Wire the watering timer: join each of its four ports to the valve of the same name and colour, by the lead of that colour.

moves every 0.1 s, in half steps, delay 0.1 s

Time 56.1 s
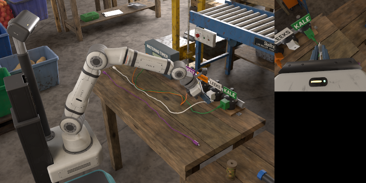C534 R576729562563578505508499400012e449659564

R471538578500446500500
R477546576500448500500
R497546564500458502500
R514540546500472500500
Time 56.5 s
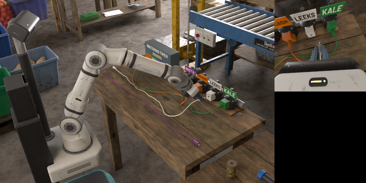C534 R571737578556578527545499411012e451660565

R520526528502486500500
R516510514
R508500506500498500500
hold
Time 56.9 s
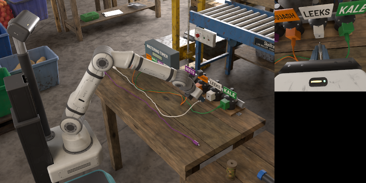C534 R575742584553578533553500415012e456663565

hold
hold
R502500500
R506500504
R508500506
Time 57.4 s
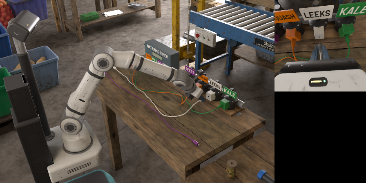C534 R575742584553578533553500415012e457664566

R510498506
R510498506
R508498508
R508498506
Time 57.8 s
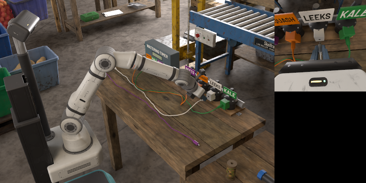C534 R577742586553578533553500415012e458665566

R508498506
R510500506
R510500506
R510500506
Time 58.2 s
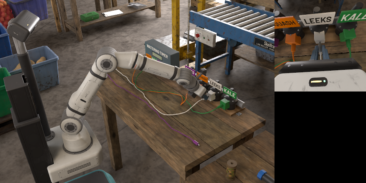C534 R579742587552578533553500415012e460666567

R510500506
R510500506
R512500508
R514500510
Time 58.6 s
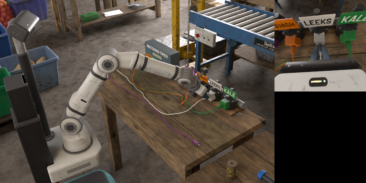C534 R580742587552579533553500416012e461667567

R516500510
R516500510
R516500510
R520500512
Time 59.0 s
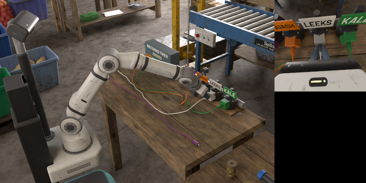C534 R581742588551579533554500416012e462667567

R502500502500500498500
hold
hold
hold
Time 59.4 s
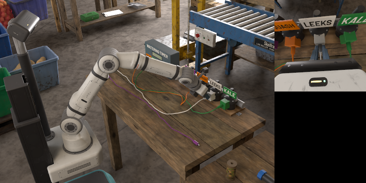C534 R581742588552579533554500416012e462667567

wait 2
R500500500502502498500
R498500500
R498498498
hold
